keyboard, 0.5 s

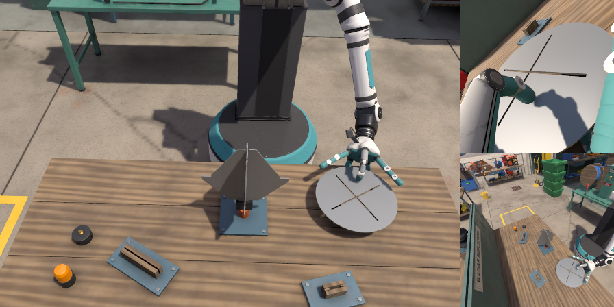R 395 927 727, -27 30 -91, 8 95 29, 20, tips 0 -18 133, 113 -36 129, 11 15 132, -11 15 133, -113 -37 129. Base. Camera 976, 1 74 67, 100 -1 0

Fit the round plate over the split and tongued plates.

> d1 w1 x10 thumb 0 5 0 middle -3 -4 0 ring 3 -4 0
